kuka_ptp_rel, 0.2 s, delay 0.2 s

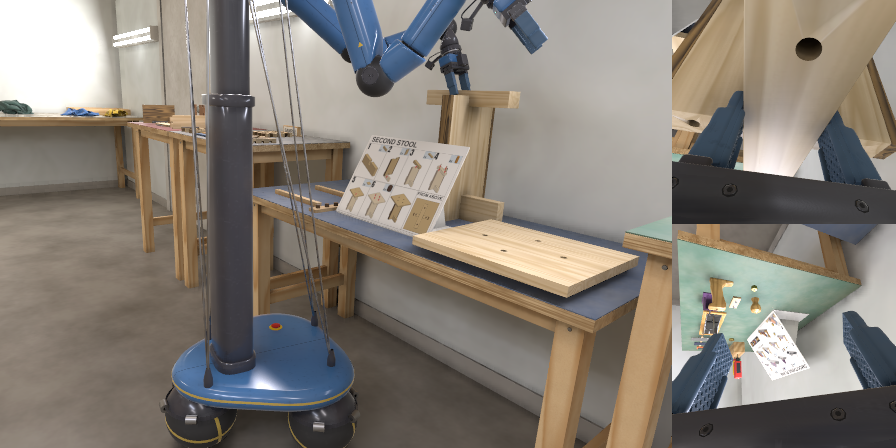R joints 50 14 133 2 -104 -4, 395 -576 1220, 46 -49 -74, 71 70 -2, 94. L joints -21 44 67 19 -98 -53, 648 -77 1122, 8 -38 -92, 98 19 0, 60. Torso joints 822. Base. Camera -505 -1345 1089, 47 85 -26, 88 -47 4

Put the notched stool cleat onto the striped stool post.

R: PTP_REL {A1 0.05, A2 0.00, A3 -0.01, A4 0.04, A5 0.01, A6 -0.02}
L: PTP_REL {A1 -0.01, A2 -0.26, A3 -0.81, A4 -0.14, A5 0.89, A6 -0.32}
L: GRIP(47.0)
